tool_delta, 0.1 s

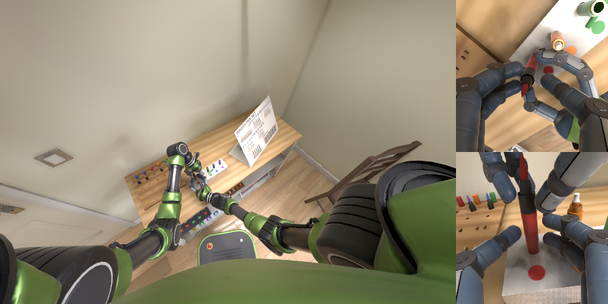R -199 874 372, -53 11 84, 85 0 53, 23, tips 0 -20 145, 12 19 146, -12 19 146. L -197 826 375, -13 99 3, 95 13 -29, 19, tips 0 18 145, 12 -18 147, -12 -18 147. Base. Camera 939, 0 84 54, 100 0 0

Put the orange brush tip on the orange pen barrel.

R500502480501500500501t500500500i500500500m500500500 L500498490500496471504t500503501i500497500m500498500 B500500500
